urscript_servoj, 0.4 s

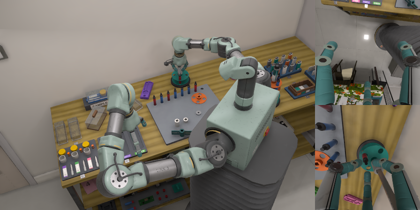R joints 76 46 -85 60 104 -92 101, 611 -446 126, 10 -11 -99, 52 -84 14, 29, tips 0 -22 146, 19 11 146, -20 12 146. L joints 129 62 -91 120 -109 139 -79, 338 302 463, 0 0 -100, 0 -100 0, 142, tips 0 82 147, 71 -41 147, -71 -41 147. Torso joints 427. Base. Camera -238 797 1429, 45 -52 -73, -81 -58 -8
servoj([1.3305, 0.7998, -1.4801, 1.0445, 1.8088, -1.5994, 1.7630]) # right
rq_move(203) # right
set_thumb([0.000, -0.022, 0.146]) # right
set_index([0.019, 0.011, 0.146]) # right
set_middle([-0.020, 0.012, 0.146]) # right
servoj([2.2477, 1.0746, -1.5849, 2.0946, -1.9107, 2.4267, -1.3832]) # left
rq_move(0) # left
set_thumb([0.000, 0.082, 0.147]) # left
set_index([0.071, -0.041, 0.147]) # left
set_middle([-0.071, -0.041, 0.147]) # left
set_torso([0.427])
set_base([0.000, 0.000, 0.0000])

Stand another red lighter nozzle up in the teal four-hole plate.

servoj([1.3304, 0.7991, -1.4803, 1.0437, 1.8089, -1.5994, 1.7624]) # right
set_base([0.001, -0.010, 0.1089])
